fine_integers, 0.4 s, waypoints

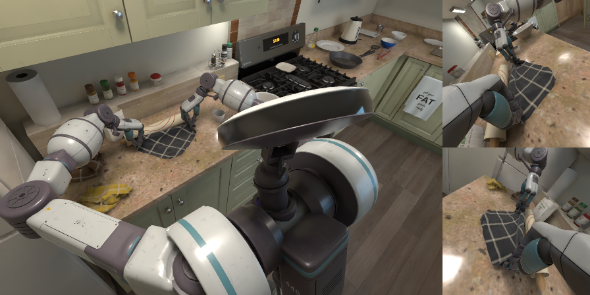R 831 -216 973, 0 0 -100, 26 97 0, 0, tips 23 49 154, 31 61 155, 10 62 155. L 831 94 979, 1 0 -100, -25 97 -1, 0, tips 18 -51 153, 30 -61 154, 6 -66 155. Base. Camera -66 287 1796, 55 -45 -71, -60 -80 4
83122,-21613,97279,-4088,-31130,-68,0,2344,4942,15435,3096,6114,15452,1027,6172,15509,83083,9394,97936,-3994,31067,-86,0,1843,-5074,15271,3019,-6085,15423,597,-6598,15457,0,0,0

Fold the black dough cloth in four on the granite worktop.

83126,-21610,97285,-4092,-31130,-64,19,2583,8753,13664,2782,3825,14347,724,4907,14878,83095,9424,97945,-3997,31070,-82,0,2603,-8454,13712,2782,-3888,14357,655,-5490,14929,2,-11,3
